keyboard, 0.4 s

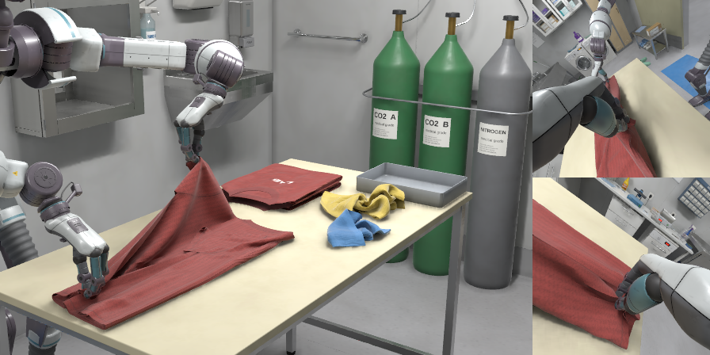R -392 726 1547, 0 100 0, 81 0 -58, 1, tips 20 47 155, 30 68 155, 5 68 156. L -200 542 1981, 0 100 0, 59 0 80, 0, tips 20 -49 153, 32 -60 154, 6 -63 154. Base. Camera 764, 0 29 96, 100 0 0

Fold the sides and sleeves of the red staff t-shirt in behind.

R> a3 f5 s4 x1
